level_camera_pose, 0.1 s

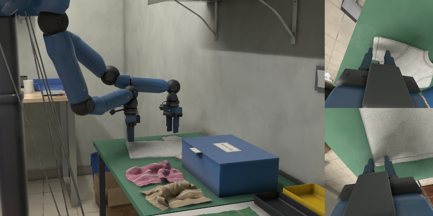R -155 505 1954, 0 100 0, 16 0 -99, 32. L 54 485 2053, 0 100 0, 67 0 -74, 36. Base. Camera 1334, 0 18 98, 100 0 0
R461626738500600500516500401032 L513621763500600500567500426036 B500500500

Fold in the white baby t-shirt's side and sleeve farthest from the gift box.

R461627739500600500516500401032 L514622763
